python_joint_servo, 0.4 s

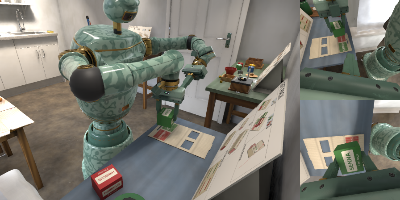R joints 110 35 -89 111 -122 113 -59, 481 -123 94, -1 -1 -100, -99 -16 1, 57. L joints 113 53 -98 113 154 -61 123, 460 77 147, -18 -78 -60, -92 35 -18, 0. Torso joints 192. Base. Camera 750 -671 456, -48 76 -44, 84 54 2
right.servo_j([1.925, 0.604, -1.560, 1.944, -2.128, 1.970, -1.038])
right.gripper.move(0.057)
left.servo_j([1.966, 0.919, -1.712, 1.968, 2.682, -1.056, 2.141])
left.gripper.move(0.000)
torso.move(0.192)
base.move(0.000, 0.000, 0.000)

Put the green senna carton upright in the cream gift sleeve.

right.servo_j([1.849, 0.440, -1.544, 1.903, -2.190, 1.956, -0.768])
right.gripper.move(0.054)
left.servo_j([1.692, 1.010, -1.668, 2.067, 2.588, -0.636, 2.108])
